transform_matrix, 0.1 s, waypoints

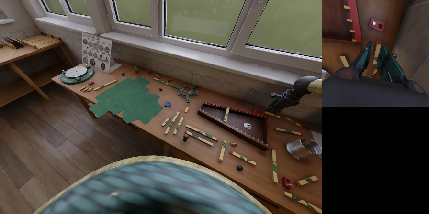R 785 -568 812, 19 -7 -98, 91 -37 20, 21. Base. Head 15 49. Camera 125 19 1394, 63 17 -76, 26 -97 0
matrix: 0.372 0.908 0.192 0.785 0.928 -0.366 -0.068 -0.568 0.009 0.204 -0.979 0.812; gripper: 0.021
base: 0.000 0.000 0.000
head: 0.261 0.859

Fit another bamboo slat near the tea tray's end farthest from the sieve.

matrix: 0.273 0.938 0.214 0.800 0.962 -0.264 -0.068 -0.588 -0.007 0.225 -0.974 0.775
base: 0.001 0.000 0.000
